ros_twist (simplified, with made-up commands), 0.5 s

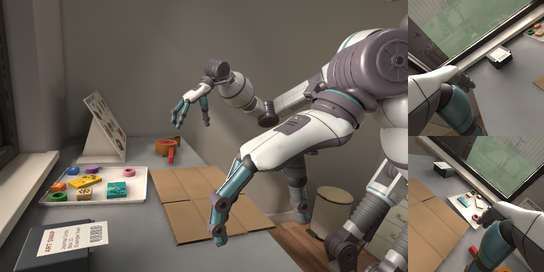R 715 -361 974, 0 0 -100, 96 26 0, 119, tips 21 -14 152, 30 130 154, 6 130 154. L 792 318 977, 0 0 -100, -100 0 0, 119, tips 21 13 152, 30 -130 154, 6 -130 154. Base. Camera 985 591 1177, -31 -92 -25, -95 30 7

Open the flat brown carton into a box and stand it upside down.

right_twist: {linear: {x: 0.000, y: 0.000, z: 0.000}, angular: {x: 0.00, y: 0.00, z: 0.00}}
right_gripper: {position: 0.119}
right_thumb: {thumb_x: 0.000, thumb_y: 0.000, thumb_z: 0.000}
right_index: {index_x: 0.000, index_y: 0.000, index_z: 0.000}
right_middle: {middle_x: 0.000, middle_y: 0.000, middle_z: 0.000}
left_twist: {linear: {x: 0.000, y: 0.000, z: 0.000}, angular: {x: 0.00, y: 0.00, z: 0.00}}
left_gripper: {position: 0.119}
left_thumb: {thumb_x: 0.000, thumb_y: 0.000, thumb_z: 0.000}
left_index: {index_x: 0.000, index_y: 0.000, index_z: 0.000}
left_middle: {middle_x: 0.000, middle_y: 0.000, middle_z: 0.000}
cmd_vel: {linear: {x: 0.001, y: -0.032}, angular: {z: 0.042}}
